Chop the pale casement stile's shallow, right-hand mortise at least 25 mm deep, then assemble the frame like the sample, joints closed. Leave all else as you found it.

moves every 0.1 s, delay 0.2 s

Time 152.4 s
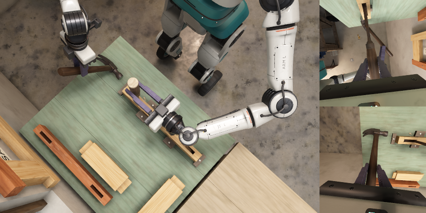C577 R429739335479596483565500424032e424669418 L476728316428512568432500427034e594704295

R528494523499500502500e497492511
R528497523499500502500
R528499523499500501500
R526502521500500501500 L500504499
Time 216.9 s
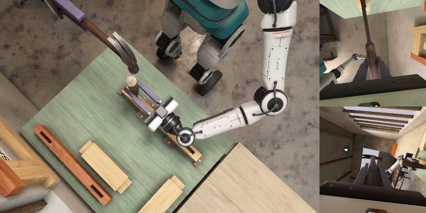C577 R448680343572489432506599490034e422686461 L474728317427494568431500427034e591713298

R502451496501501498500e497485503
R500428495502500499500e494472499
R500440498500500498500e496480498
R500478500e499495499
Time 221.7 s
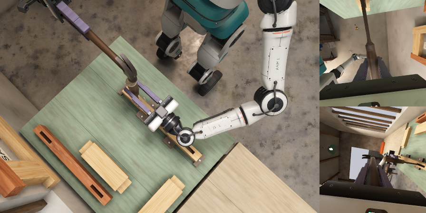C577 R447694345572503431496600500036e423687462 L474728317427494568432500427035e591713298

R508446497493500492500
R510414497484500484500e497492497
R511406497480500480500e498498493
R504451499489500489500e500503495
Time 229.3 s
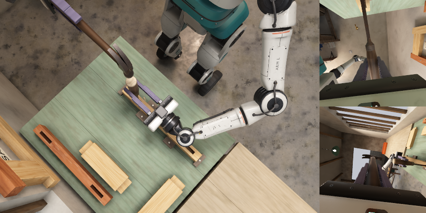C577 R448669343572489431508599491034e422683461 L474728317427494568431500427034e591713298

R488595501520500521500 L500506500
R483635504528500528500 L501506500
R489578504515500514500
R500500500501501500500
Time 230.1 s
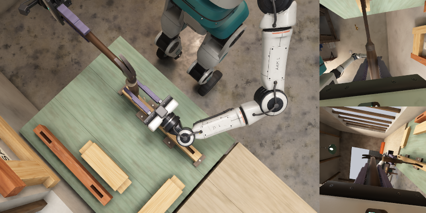C577 R447691344572497431501600497034e423689462 L474728317427494568431500427034e591713298

R505450500489500489500 L501505500
R497519500503499503500
R486597501519500520500 L500506500
R481636504527501528500
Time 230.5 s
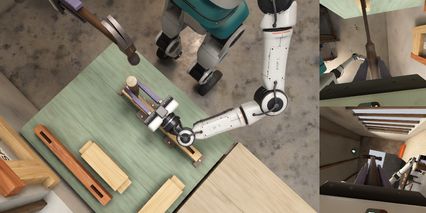C577 R452660344569470434520595477034e423688461 L475728317427494568431499427034e591713299

R490579504515501514500
R501500500501500498500e500498502
R502452495501500498500
R500429494503500499500
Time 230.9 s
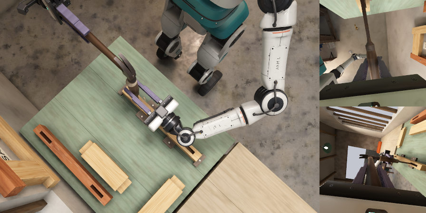C577 R446695345572500431498600498037e423688462 L474728317427494568432499427034e591713298

R500441497500500498500
R500478500
hold
hold
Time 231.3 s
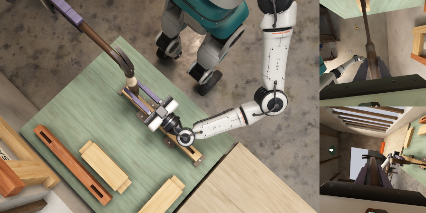C577 R447674343572502431499600501034e421681461 L475728317427494568431499427034e591713298

R511463497481500483500 L501505500
R518440497470501473500
R510469500
R498526501502500502500
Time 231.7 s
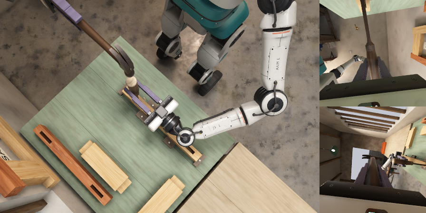C577 R448669343572490431506600492034e422683461 L474728317427494568431500427034e591713298

R488595503520499521500e498487507
R482635505527500528500e498489503
R489577505514501514500e500499501
R502501501500501498500e501503502
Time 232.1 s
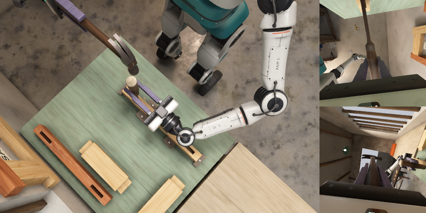C577 R449679343572491431504600492034e422686461 L475728317427494568431500427034e591713298

R507466497497500495500e499495502
R509447496493500492500e499496501 L501506499
R511414496484500484500e500502497
R511406498480500480500e500506492
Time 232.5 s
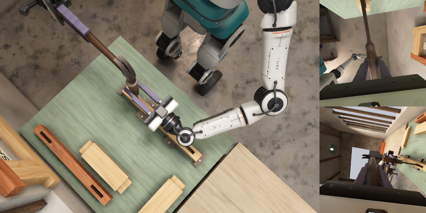C577 R448687344572494431503600494034e423687462 L474728317427494568431500427034e591713298

R504450500489500488500e500504494 L500505500
R496519501503499502500e500500501
R487598502519500520500e500496505 L500506500
R482636505527501529500e500497503
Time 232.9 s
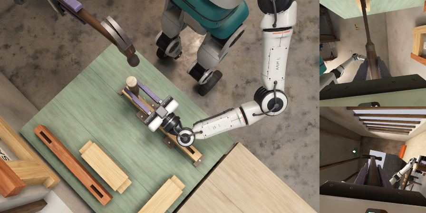C577 R451660343568469434521595476034e423688460 L475728317427494568431500427034e590713298

R489578505515500514500e500500500
R500499500501500498500e500501500
R502452495501501498500e497485502
R500429495502500498500e495475500
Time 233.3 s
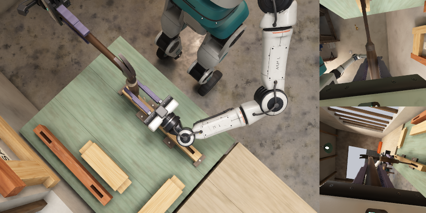C577 R446696345572501431497600498039e423687461 L475728317427494568432499427034e590713298

R500442498e496482497
R500479500499500498500e499495499
Re500501499
hold
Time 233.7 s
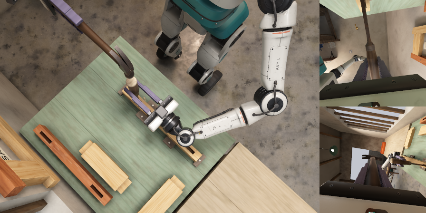C577 R446675343572500431500600500034e421681461 L475728317427494568431500427034e590713298

R503491499494499495500
R511464497482499484500
R516443496473500475500
R508471499
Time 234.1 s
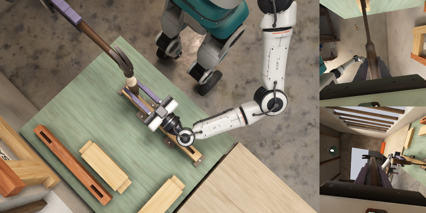C577 R446673343572499431500600499034e421681461 L474728317427494568431500427034e590713298

R498524501502500502500
R488595503520500521500
R482635506527500528500
R489578505
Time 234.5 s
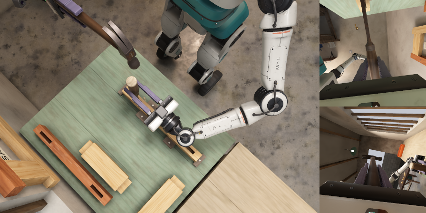C577 R449671342571482432511598485034e422687460 L474728317427494568431500427034e590713298

R501501501500501498500
R507466497496501495500
R509446496493500492500
R511413496484500484500e497493495
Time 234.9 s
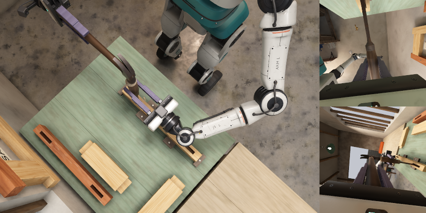C577 R446694344572498431499600496034e423690461 L474728317427495568431500427034e590713298

R511407497480500479500e498499492
R504451499489500489500e500504494
R496518501503499503500e500500499
R487597502519500520500e500495506
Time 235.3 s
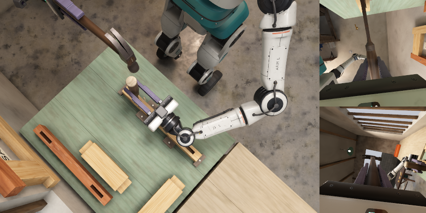C577 R450663342568470433520595478034e422688460 L474728317427494568431500427034e591713298

R482636506527501528500e500497504
R489578505515500514500e501502502
R500500500501500499500e500500501
R502453496501501498500e497484503 L501505499
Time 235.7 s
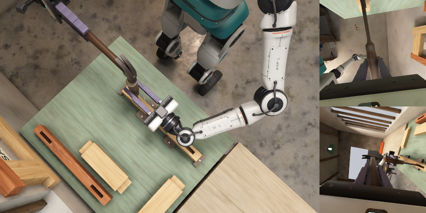C577 R446693344572503431495600499035e422686461 L474728317427494568431500427035e590713298

R501428496502500498500e495475500
R500441499500500498500e496481497
R500479500e499495499
Re500501500 L500506499
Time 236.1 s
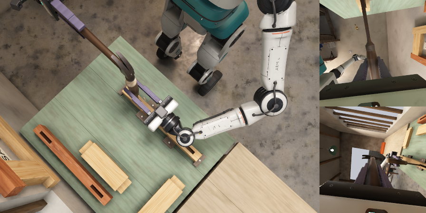C577 R446679343572499431500600499034e421683461 L474728317427494568431500427034e591713298

hold
hold
R511465498482499484500
R517441498470500473500
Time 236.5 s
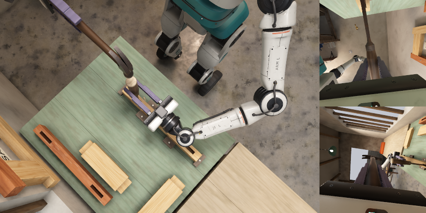C577 R446674343572501431499600501034e421680461 L474728317427494568431500427034e590713298

R509468501
R498526501502500502500
R488595503520500521500
R483636506528500529500 L501507500
